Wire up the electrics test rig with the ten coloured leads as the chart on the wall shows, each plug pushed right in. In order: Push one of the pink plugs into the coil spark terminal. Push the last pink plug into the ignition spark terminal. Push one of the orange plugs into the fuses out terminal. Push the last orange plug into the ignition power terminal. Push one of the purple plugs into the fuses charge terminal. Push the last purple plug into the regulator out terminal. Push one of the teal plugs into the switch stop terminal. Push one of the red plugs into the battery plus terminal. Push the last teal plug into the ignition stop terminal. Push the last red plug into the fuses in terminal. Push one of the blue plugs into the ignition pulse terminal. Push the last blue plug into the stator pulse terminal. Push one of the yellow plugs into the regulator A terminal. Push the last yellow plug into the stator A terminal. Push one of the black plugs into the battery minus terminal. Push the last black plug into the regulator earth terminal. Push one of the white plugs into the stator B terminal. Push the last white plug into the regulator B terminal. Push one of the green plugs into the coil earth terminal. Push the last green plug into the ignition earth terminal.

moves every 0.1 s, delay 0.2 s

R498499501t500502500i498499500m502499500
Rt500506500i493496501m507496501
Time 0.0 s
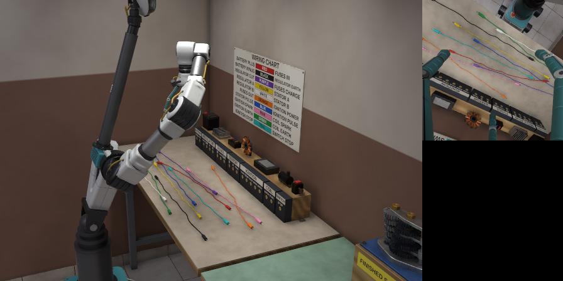C520 R472653754500600500461500592175t500404700i583548700m417548700e472623676

Rt500524505i477487506m523487506
Rt500528506i476486506m524486506
Rt500528504i475486504m525486504
Rt500528502i475486502m525486502
Rt500523500i475486500m525486500
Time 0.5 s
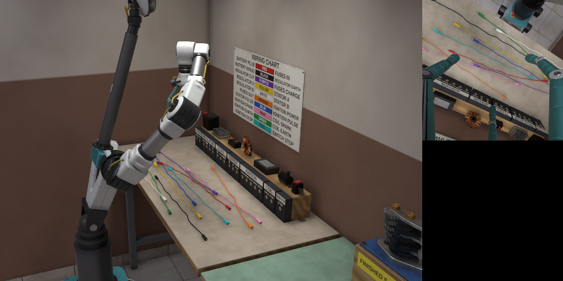C520 R471653754500600500461500592132t500427704i563536705m437536705e472623676

Rt500518498i476486498m524486498
Rt500512497i476486496m524486496
Rt500510497i478487495m522487495
Rt500510496i484491495m516491495
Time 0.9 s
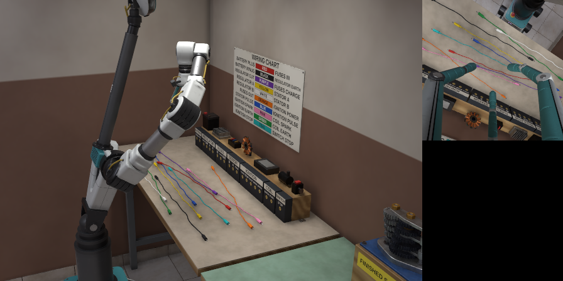C520 R471653754500600500461500592062t500459705i531518706m469518706e472623676

hold
Rt500504498i497498499
hold
hold
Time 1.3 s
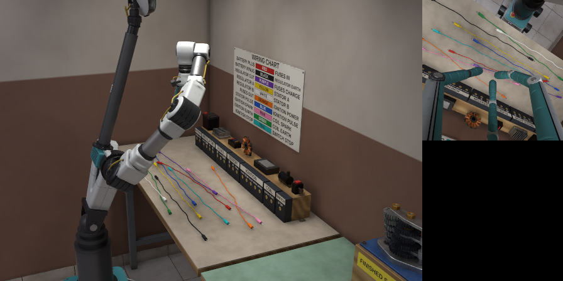C520 R471653754500600500461500592018t500472700i508505700m492505700e472623676

hold
hold
R498498501
R497498501
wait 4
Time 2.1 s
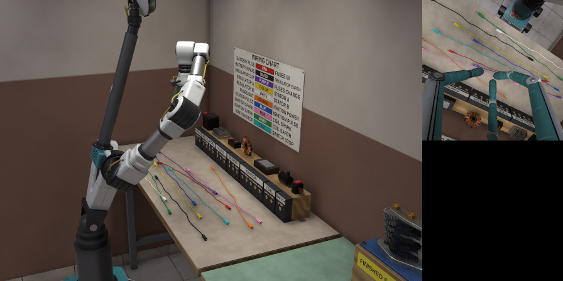C520 R471653754500600500461500592017t500473700i507504700m492505699e472622676

B498503501
B494512503
B488525505
B482537508
B477547510
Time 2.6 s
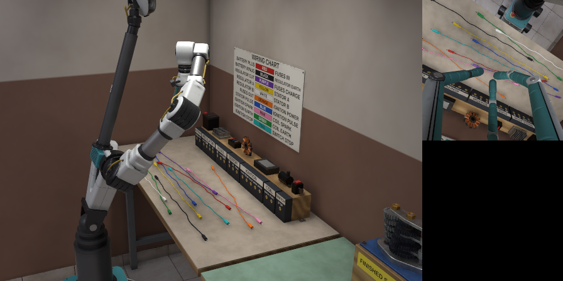C520 R470653755499600500460499592017t500473700i507504700m492505699e470622678

B474554512
B472558512
B471557513
B471555512
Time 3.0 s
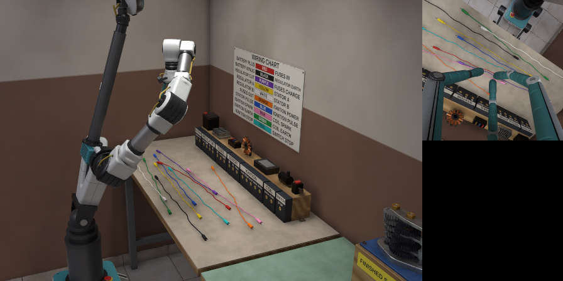C520 R453653772500600500458500591017t500473700i507504700m492505699e456622696

B474550512
B478543510
B483533508
B489522505
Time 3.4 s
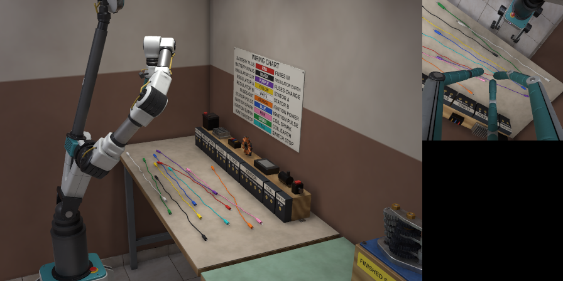C520 R431652793500600500455500589017t500473700i507504700m492505699e437622714

B495510502
hold
hold
hold
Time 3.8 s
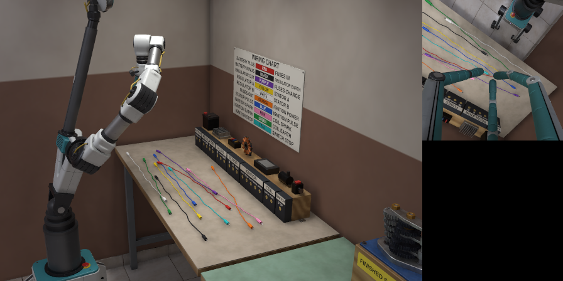C520 R420652802500600500453501588017t500473700i507504700m492505699e429623722

hold
hold
B500500500
R496495502e499497500
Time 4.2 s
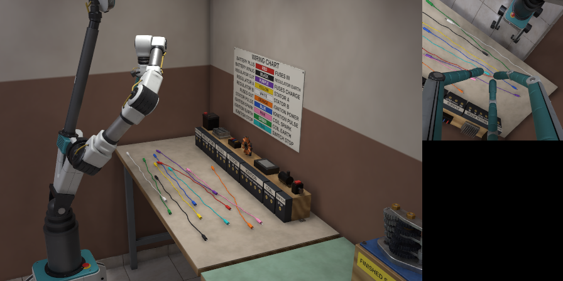C520 R422653799500600500453500588017t500473700i507504700m492505699e429623722

R496487499500500499500e496491497
R495478498e492482496
R494470498e490475497
R495464500e489471499
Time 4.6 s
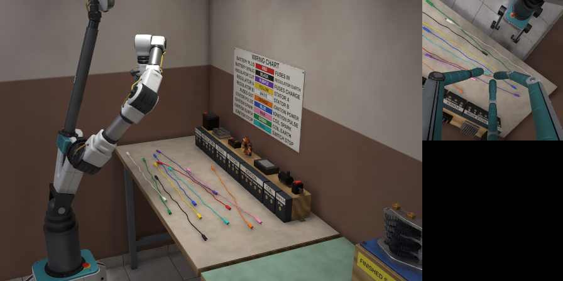C520 R422652800500600500453500588017t500473700i507504700m492505699e428621722

R497464500e489470499
R498465501e490471499
R499469501e491472498
R500470501e492473499
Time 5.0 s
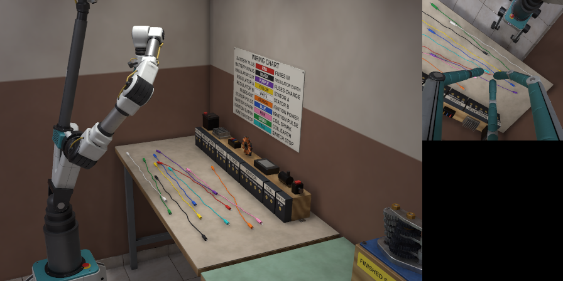C520 R420641799500600500453500588017t500473700i507504700m492505699e424612722

R500472501e493474498
R500472501e493474498
R500473502e494474499
R500472502e494474499
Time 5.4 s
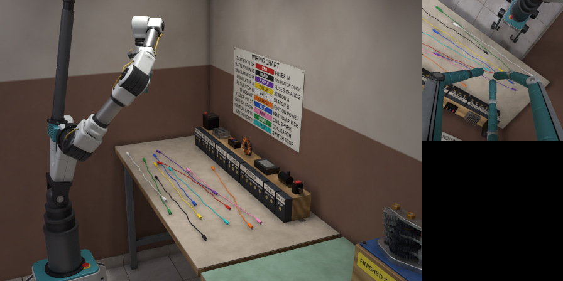C520 R420631799500600500453500588017t500473700i507504700m492505699e420602722

R501475502e496475499
R501481502500500500500e498478498
R502490502e500487498
R501496502
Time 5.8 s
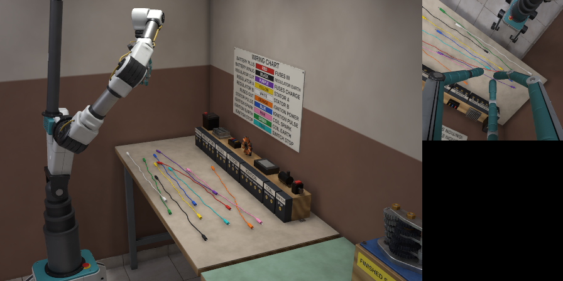C520 R421622800500600500453500588017t500473700i507504700m492505699e418593722

hold
hold
R497497500500500500500
hold
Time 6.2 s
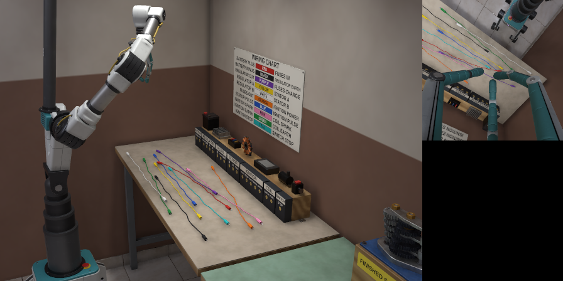C520 R422621800500600500453500588017t500473700i507504700m492505699e418590722

hold
R506506494500497501500e501501489
R516515486499494501500e504505481
R529527474499489502500e513515471
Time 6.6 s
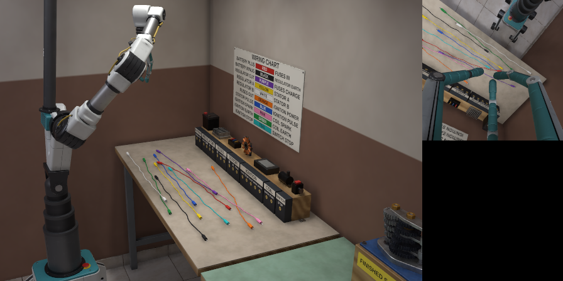C520 R422620800500600500453500588017t500473700i507504700m492505699e418590722

R540536465498485503500e519525466
R548543459497482504500e518526462
R551546456497481503500e517528463
R550546455497480503500e514527465
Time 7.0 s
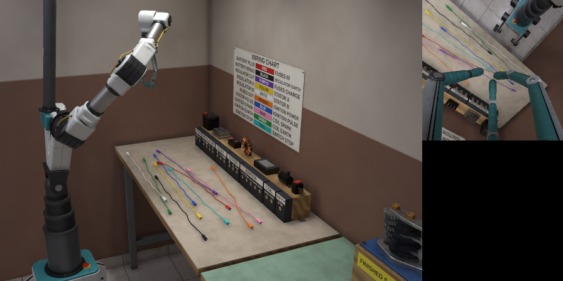C520 R429627793498600499445500583017t500473700i507504700m492505699e420593714

R549546455497480503500e511525468
R551546456496480503500e510525471
R550546456496480502500
R550547456496480502500
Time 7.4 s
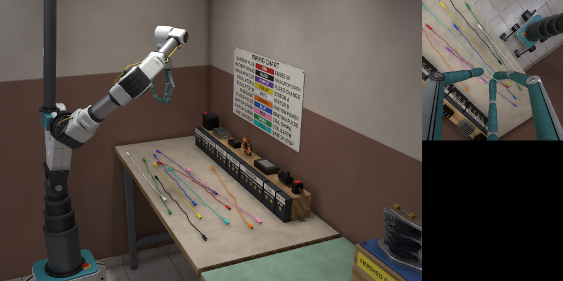C520 R446643779494600495428499569017t500473700i507504700m492505699e425602703

R550547455495481502500
R551547455495481501500
R550546455495480501500
R550546455496480501500e508524486
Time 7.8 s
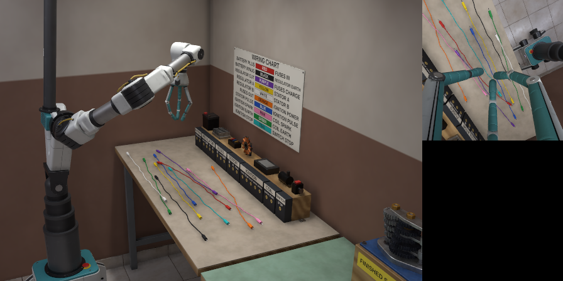C520 R463658764492599489414499552017t500473700i507504700m492505699e429610695

R550547455495480501500
R550547456495480500500
R550547456495480500500
R550546455495480500500
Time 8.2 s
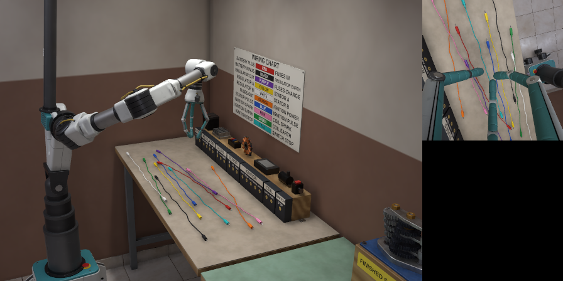C520 R480673749493598483405499532017t500473700i507504700m492505699e432619691

R550546455495480500500
R550546455495480499500
R550547455495480499500
R550546455495480499500
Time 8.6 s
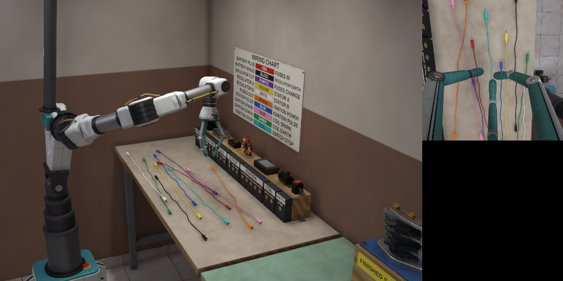C520 R497689734497597477401499511017t500473700i507504700m492505699e434626689

R550546454495480498500
R550546454495480498500
R549546454495480498500
R548546455496480498500
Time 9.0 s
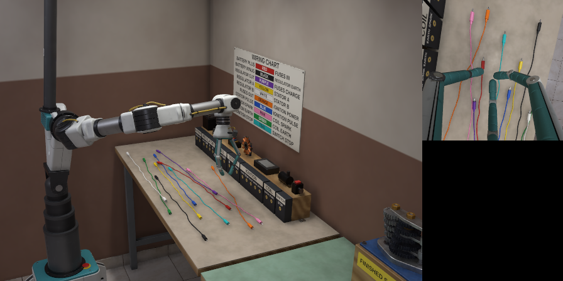C520 R514704719502596472401499489017t500473700i507504700m492505699e437633689

R547544457496481497500
R540537463496484497500
R530528472497487497500
R518516483
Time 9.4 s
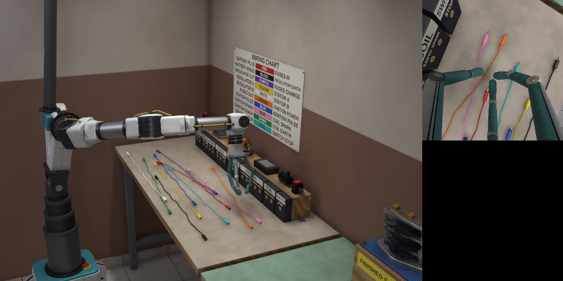C520 R531720704510595469405499468017t500473700i507504700m492505699e440642692

hold
hold
hold
hold
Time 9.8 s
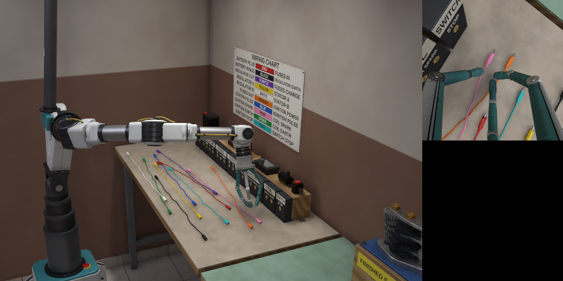C520 R539727696515594468410500457017t500473700i507504700m492505699e442647694

hold
hold
hold
R497497501
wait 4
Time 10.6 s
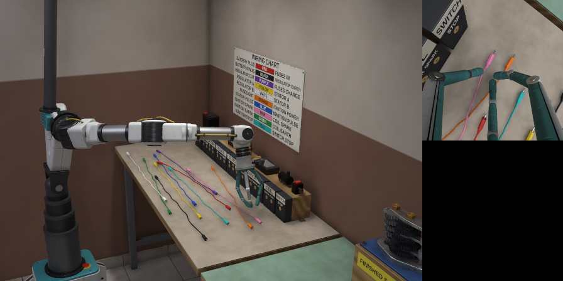C520 R539727696516593468410500457017t500473700i507504700m492505699e442647693

R503507494
R508517488
R512528483
R512532482499501500500
R508530487
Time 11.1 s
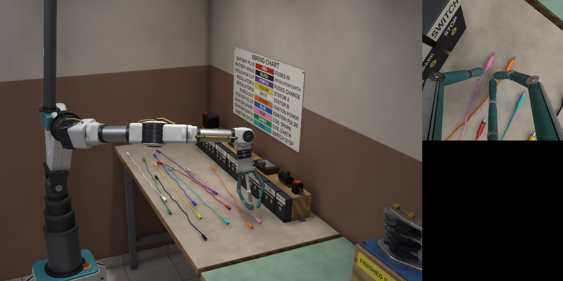C520 R541731694515593468410500457017t500473700i507504700m492505699e443649694

R503524493
R499515498
hold
R497501500m499500501
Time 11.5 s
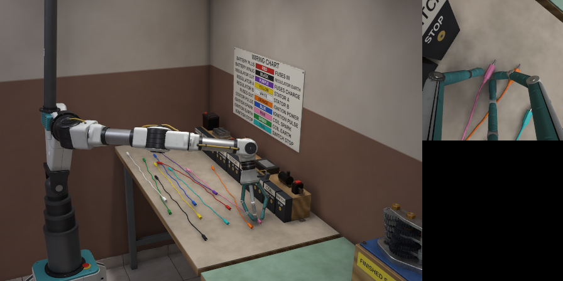C520 R545740690515593467409499458017t500473700i507504700m492505699e445657700

Rm497500502
Rm495500503
Rm492500504
Rt500505500i495497500m502498501
Rm503497501
Rt500505500
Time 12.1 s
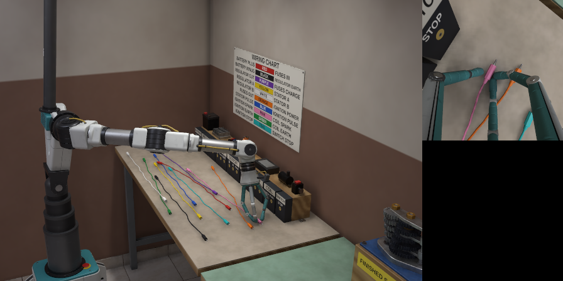C520 R544741690515593467409500458015t500473700i507504700m495504699e445658700

Rt500505500
Rt500501500m500499500
Rt500510497i484492493m512493495
Rt500519493i472486486m523486487
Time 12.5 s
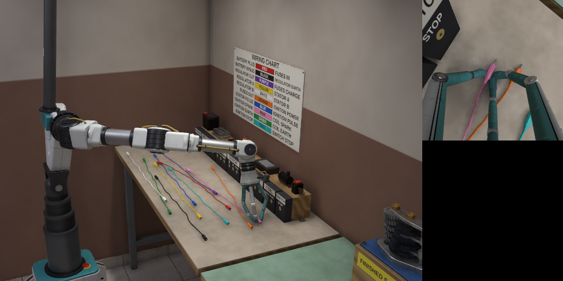C520 R545741690515593467409500458008t500479700i507502701m497502700e445658700

Rt500526490i464481479m532481481
Ri465482480
hold
hold
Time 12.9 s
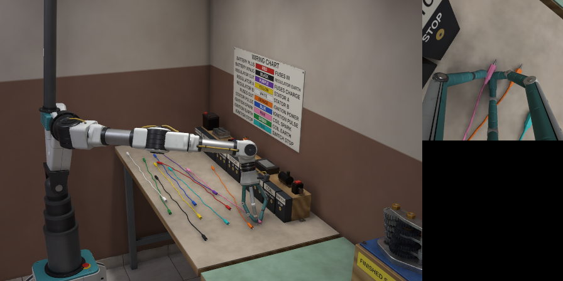C520 R545741690515593467409500458004t500482698i505501700m498502699e445658700

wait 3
R497493499
R497481499
R497468500500499500500
R496456501t500516495i474487486m522486488
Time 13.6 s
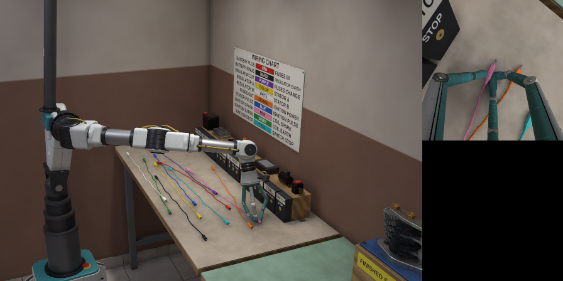C520 R545741690515593467409500458004t500482698i505501700m499502699e445658700

R496456503500493500500t500515495i474487487
R495463505500483500500
R495474506500473500500
R495485507500466500500e485490465
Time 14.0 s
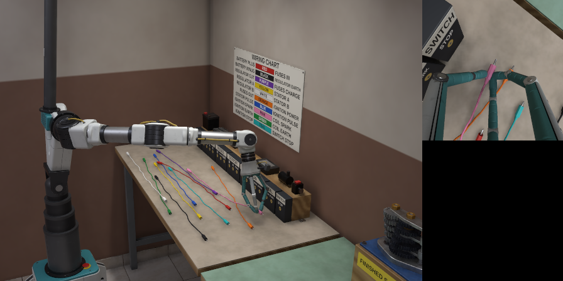C520 R545729690516593468411500454005t500482698i505501700m498502699e444652698

R496492508500462500500t500518494i471485485m525485486e484495466
R497497509500461500500t500521493i468483482m528483484e486500470
R497498509501460500500t500523492i465482480m531481482
R498498509501460500500
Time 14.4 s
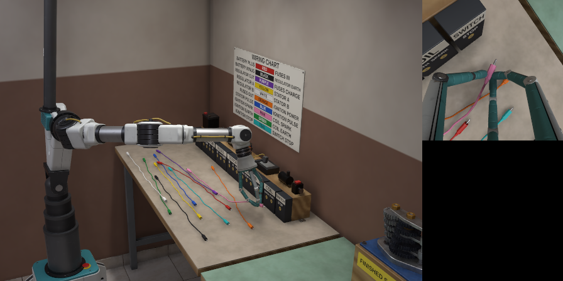C520 R545724693527593476434500425004t500482698i505501700m498502699e439647687

R498498509500460500500
R499498510500460500500t500520493i469484483m527484485
R499498510500460500500t500515495i474487487m522487488
R500497510501460500500
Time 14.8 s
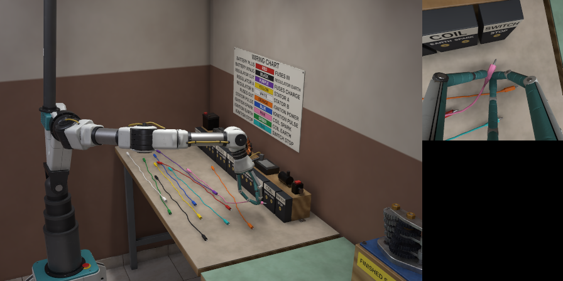C520 R545724696535593490472500404004t500482698i505501700m499502699e435648677

R502500510500462500500
R507504512500464500500
R512510514500471499500
R517515514500481499500
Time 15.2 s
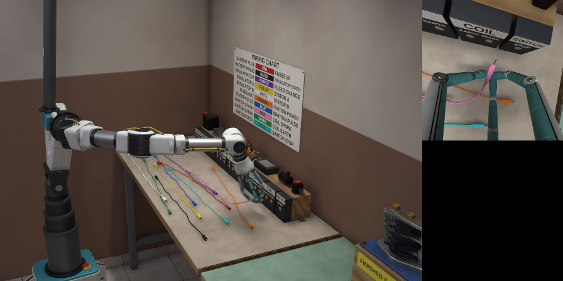C520 R546724700535593505515500401005t500482698i506501700m498502699e433651674

R516516510
R510510507
hold
hold
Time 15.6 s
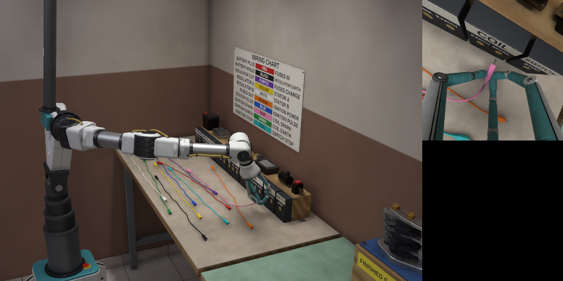C520 R552729705533593513536500407005t500482698i506501700m498502699e437655680

hold
hold
R499498503500501500500t500518494i472486485m524485487
R502497505500503500500t500519494i470485484m526484486
R505497507m526484485
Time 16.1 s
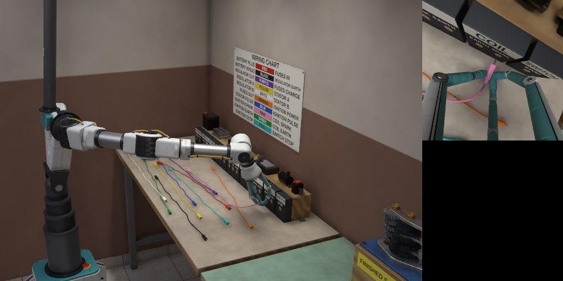C520 R552730705534593513536500407005t500482698i506501700m498502699e438656682

R508498508
R509498507
R509498508
R504500504501500496500t500521493i468483483m529483484
